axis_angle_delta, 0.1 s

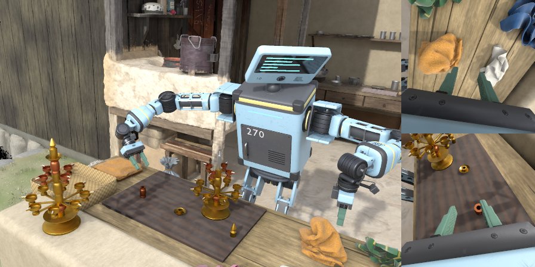R 448 -495 171, 10 73 -68, 99 -14 0, 50. L 434 437 237, -1 0 -100, 99 14 -1, 43. Base. Camera 1558 531 900, -80 -50 -34, -54 84 5

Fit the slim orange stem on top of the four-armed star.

right position: 1.6 -0.1 -4.1; rotation: -0.40 -0.20 -0.89 1.1
left position: 0.0 0.0 0.0
base: 0.0 0.0 0.0
